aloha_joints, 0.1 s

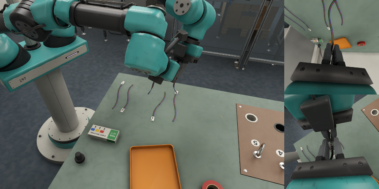R joints -19 73 24 25 77 104, 821 95 1008, -2 71 -70, 100 1 -1, 17. L joints -7 61 42 10 76 -85, 820 133 987, 1 -50 -87, 100 1 0, 9. Camera 1084 -345 1400, -47 54 -70, 76 65 -1
[-0.128, 1.065, 0.725, 0.174, 1.326, -1.479, 0.10, -0.327, 1.270, 0.424, 0.438, 1.338, 1.815, 0.18]

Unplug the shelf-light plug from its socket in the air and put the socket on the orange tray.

[-0.128, 1.065, 0.725, 0.174, 1.327, -1.479, 0.00, -0.327, 1.270, 0.425, 0.438, 1.337, 1.815, 0.00]
